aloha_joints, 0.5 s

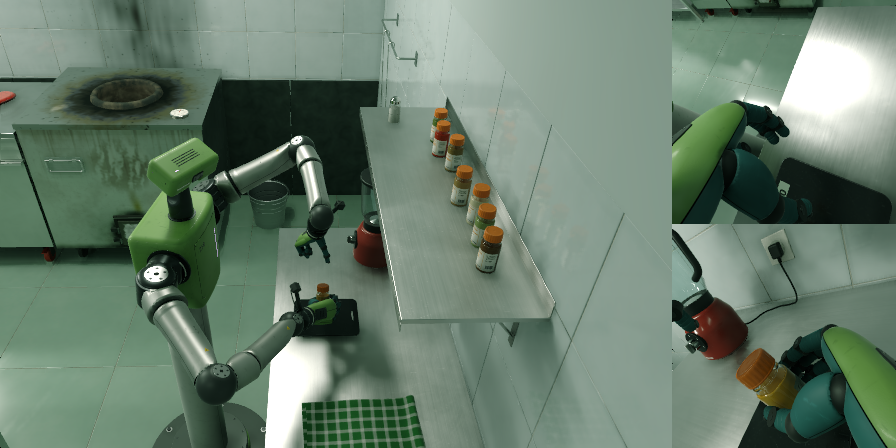R joints 82 49 -104 118 22 -12 127, 471 17 1033, -18 86 -48, 97 23 3, 35, tips 15 22 124, 21 72 125, 4 72 125, -12 71 122, -28 69 109. L joints 116 27 -108 105 121 -102 -137, 435 129 1114, 28 0 -96, 81 -54 24, 70, tips 15 -4 124, 23 -89 125, 6 -89 125, -10 -40 66, -21 -39 59. Camera 645 -1246 2262, -9 80 -59, 99 13 3
[2.033, 0.463, -1.886, 1.827, 2.105, -1.785, -2.394, 0.73, 0.015, -0.004, 0.124, 0.023, -0.089, 0.125, 0.006, -0.089, 0.125, -0.010, -0.040, 0.066, -0.021, -0.039, 0.059, 1.431, 0.856, -1.817, 2.068, 0.378, -0.205, 2.220, 0.36, 0.015, 0.022, 0.124, 0.021, 0.072, 0.125, 0.004, 0.072, 0.125, -0.012, 0.071, 0.122, -0.028, 0.069, 0.109]

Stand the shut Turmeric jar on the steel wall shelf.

[2.051, 0.685, -1.958, 1.909, 2.132, -1.804, -2.303, 0.73, 0.015, -0.005, 0.124, 0.023, -0.090, 0.125, 0.006, -0.090, 0.125, -0.010, -0.040, 0.065, -0.021, -0.039, 0.060, 1.453, 0.895, -1.625, 2.193, 0.382, -0.433, 2.379, 0.21, 0.016, 0.057, 0.111, 0.021, 0.056, 0.121, 0.005, 0.061, 0.121, -0.012, 0.064, 0.120, -0.028, 0.068, 0.109]
